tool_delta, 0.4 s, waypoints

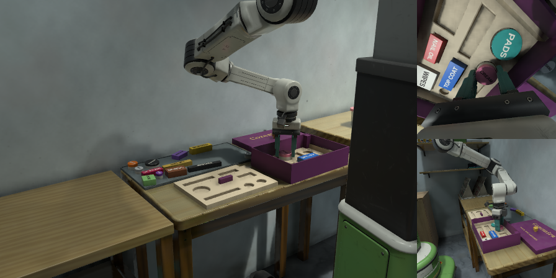R 263 498 1332, 0 100 0, -98 0 20, 45. Base. Camera 535, -1 31 95, 100 2 0

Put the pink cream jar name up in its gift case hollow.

R500500507500500499515 B500500500
